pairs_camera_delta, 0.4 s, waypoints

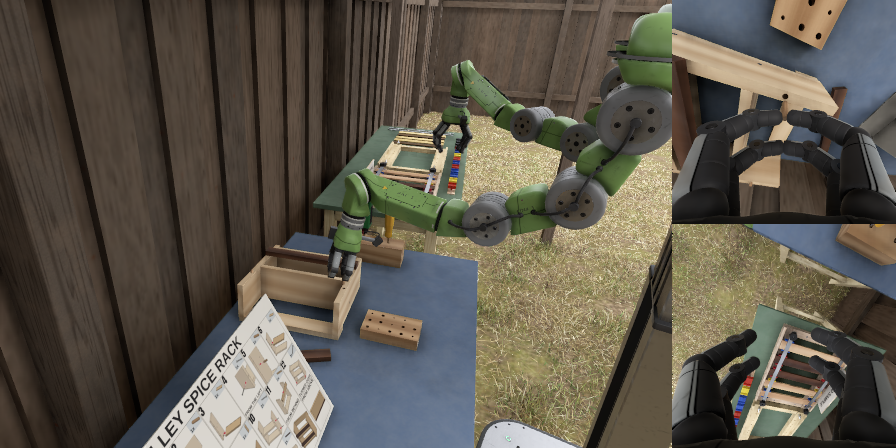R 406 -272 1617, -7 88 47, -99 -1 -12, 60, tips 19 -38 146, 18 38 147, -18 38 146, -18 -38 147. L 1 138 1191, -25 90 35, 5 37 -93, 3, tips 19 9 131, 18 -9 131, -18 -7 130, -18 6 129. Base. Camera 790, 3 -90 -43

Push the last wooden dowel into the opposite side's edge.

R: position x=+0 y=+0 z=+0 rotation rx=+0.0 ry=+0.0 rz=-0.1 grip=-1 thumb thumb_x=+0 thumb_y=+0 thumb_z=+0 index index_x=+0 index_y=+0 index_z=+0 middle middle_x=+0 middle_y=+0 middle_z=+0 ring ring_x=+0 ring_y=+0 ring_z=+0 | L: position x=+0 y=+10 z=+2 grip=-3 thumb thumb_x=+0 thumb_y=-3 thumb_z=-2 index index_x=+0 index_y=+6 index_z=-3 middle middle_x=+0 middle_y=+3 middle_z=-1 ring ring_x=+0 ring_y=-4 ring_z=-2 | base forward=+0 left=+0 turn_left=+0.0
